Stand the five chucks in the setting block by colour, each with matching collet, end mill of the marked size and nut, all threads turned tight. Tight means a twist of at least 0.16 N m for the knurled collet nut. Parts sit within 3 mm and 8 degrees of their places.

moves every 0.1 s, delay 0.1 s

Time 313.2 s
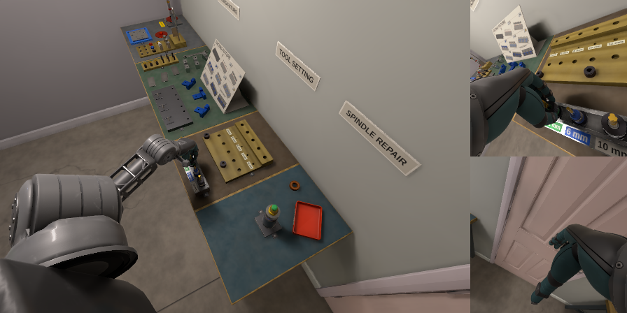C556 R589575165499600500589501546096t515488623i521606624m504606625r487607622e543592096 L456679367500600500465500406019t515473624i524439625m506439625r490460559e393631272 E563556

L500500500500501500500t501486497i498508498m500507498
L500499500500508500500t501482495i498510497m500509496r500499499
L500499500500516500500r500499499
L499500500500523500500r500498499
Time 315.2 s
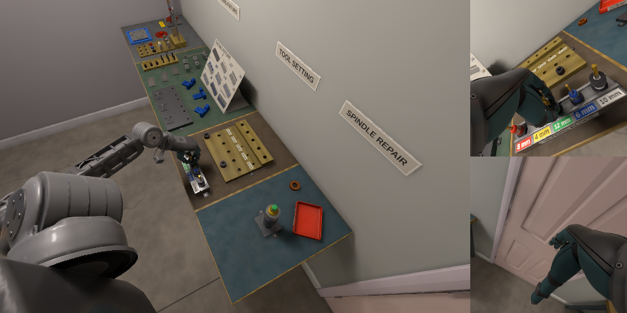C556 R589575165499600500589501546096t515488623i521606624m504606625r487607622e543591096 L455679368500600500410500456014t513469623i523437626m505444624r490457556e381618287 E563556

L501500498500507500500i498520492m501506496
L501500497500505500500
L501500497499505500500
L501500496499505500500t506477492i495523492m500508498
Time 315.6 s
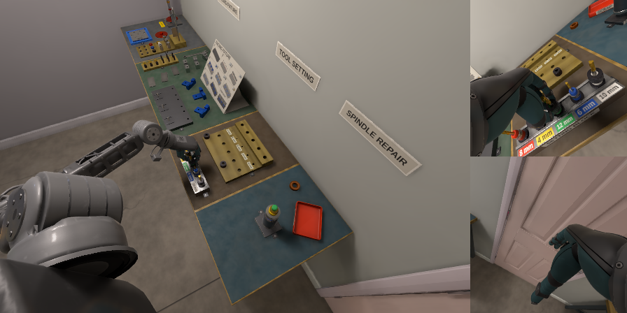C556 R589575165499600500589501546096t515488623i521606624m504606625r487607622e543592096 L456679368500600501407501463009t508466622i526438626m505446623r490457556e381617289 E563556

L500500495499506500500
L500500495499508500500t510479493i494524491
L500501495499510501500t511477492i495525490
L500501495499509501500
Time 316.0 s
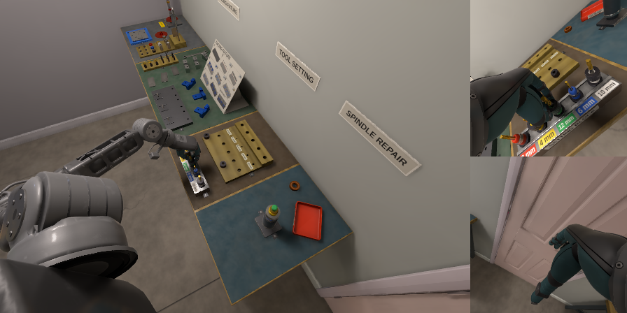C556 R589575165499600500589501546096t515488623i521606624m504606625r487607622e543592096 L456679368500600501404501473007t509466623i517438626m505449623r490457556e381616291 E563556

L500501495499507500500
R500500499 L500502495499505500500t510476491i504525490m501502499
L500502494499505500500
L500501494499504501500
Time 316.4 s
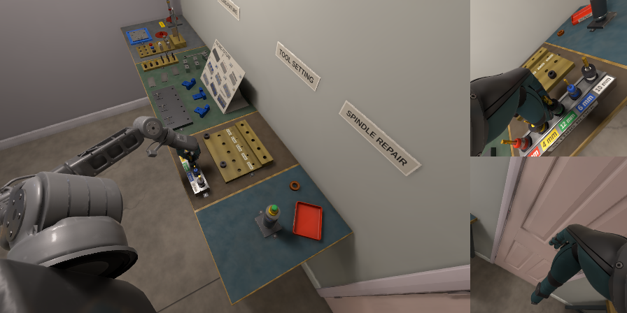C556 R589575165499600500589501546096t515488623i521606624m504606625r487607622e543592096 L456679368501600501402501481006t510466623i517439626m506451623r490457556e381616293 E563556

L500502494498504501500i503523491m500501500
Lt509479491i504519493m500506496
hold
L499502492
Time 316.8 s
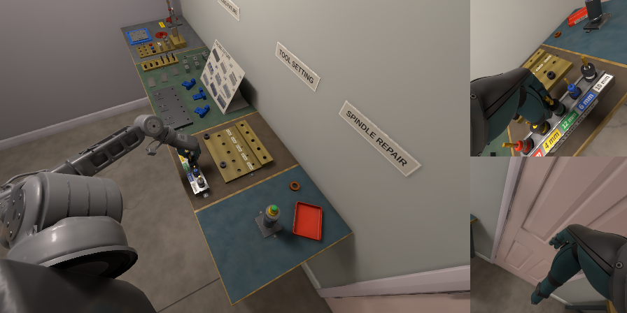C556 R589575165499600500589501546096t515488623i521606624m504606625r487607622e543592096 L456679369500600501401501484001t510461622i522439627m507451622r490457556e382615295 E563556

hold
hold
hold
L499502495t509483494i497516494m499503498r500501501
L499501497t507497499i498505497m499493501r500502504
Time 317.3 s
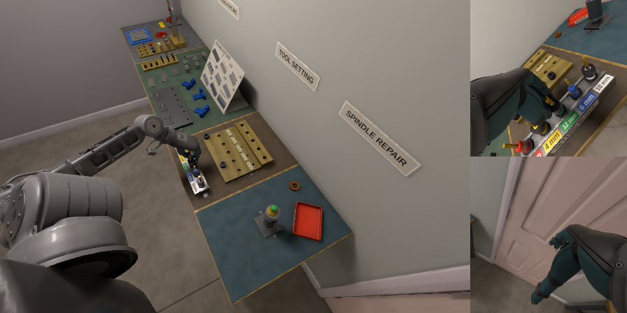C556 R589575165499600500589501546096t515488623i521606624m504606625r487607622e543592096 L456679369500600501401501484002t508462622i525439627m507451622r490457556e382615295 E563556

L499501497t507512502i500492499m500483503r500503509
Lt506517502i501488499m501482503r500501507
L499501496t507518502i500488499m500483502r500501506
L500501496t505513501i499493500
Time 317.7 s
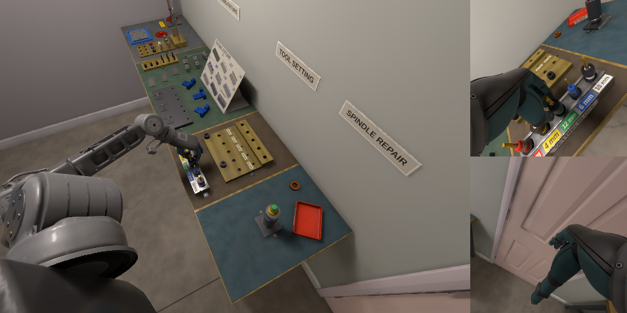C556 R589575165499600500589501546096t515488623i521606624m504606625r487607622e543592096 L456679369500600500401500484022t512471623i525433626m507437624r490459563e382615296 E563556

L500501496t501504501i498498500
L501501495t499499500i499501500r500500501
hold
hold
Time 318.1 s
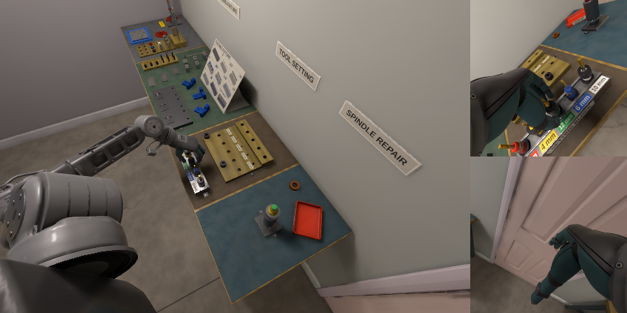C556 R589575165499600500589501546096t515488623i521606624m504606625r487607622e543592096 L456679367500600500401500484040t516481625i523426625m506427625r490460566e382615295 E563556

hold
Lt500496500i500503500m500503500
L500500499t500492499r500500499
Lt500496500i500504500m500504500r500501500
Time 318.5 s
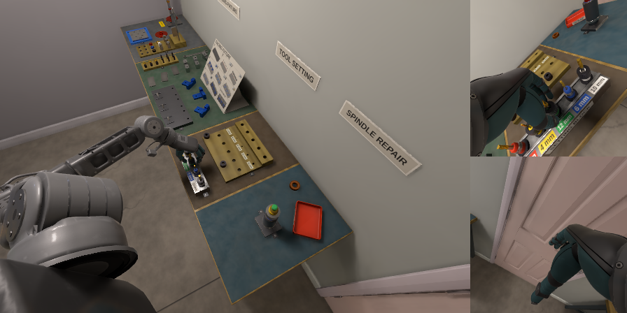C556 R589575165499600500589501546096t515488623i521606624m504606625r487607622e543592096 L456679367500600500401500484032t515477624i523429625m506430625r490460566e381615294 E563556

Lt500497500i500504500m500504500r500501500
Lt500498500i500504500m500504500r500500501
Lt500497500i500504500m500504500r500499500
Lt500497500i500504500m500504500
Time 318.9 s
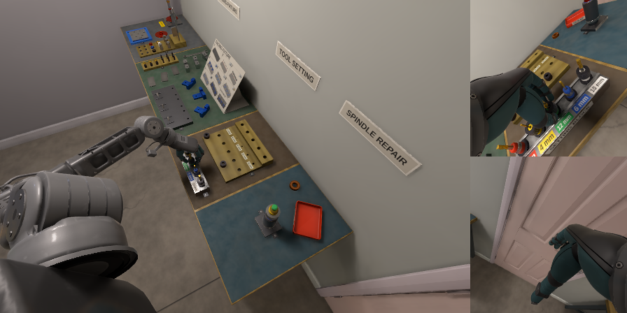C556 R589575165499600500589501546096t515488623i521606624m504606625r487607622e543592096 L456679366500600500401500484025t515474624i523434625m506434625r490460566e381615294 E563556

Lt500502500i500504500m500504500
Li500504500m500504500
Li500504500m500499500
Li500505500
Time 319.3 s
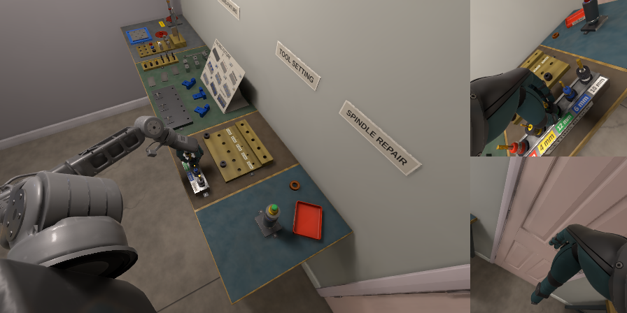C556 R589575165499600500589501546096t515488623i521606624m504606625r487607622e543592096 L456679366500600500401500484023t515475624i524438625m506437625r490459566e381615294 E563556

L500500500t500499500i500501500m500501500
Lt501485496i499506497m500509497r500500498
Lt502477494i498510496m499512496r500500497
Lt502481495i498509497m499509496
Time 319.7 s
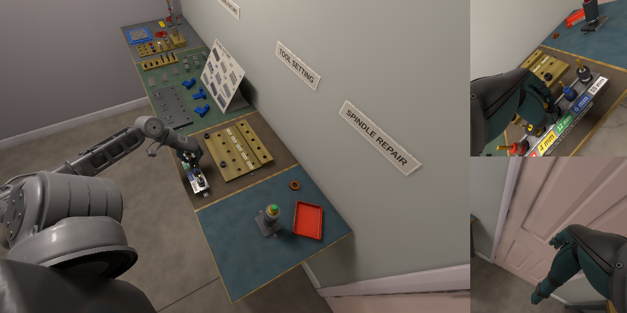C556 R589575165499600500589501546096t515488623i521606624m504606625r487607622e543592096 L456679366500600500401500484019t515473624i524440625m506438625r490459565e381615294 E563556

Lt502478493i498510496m499510495r500500497
Lt502475491i498513495m500512494r500500497
hold
Lt502474491i498513495m500513495r500500497
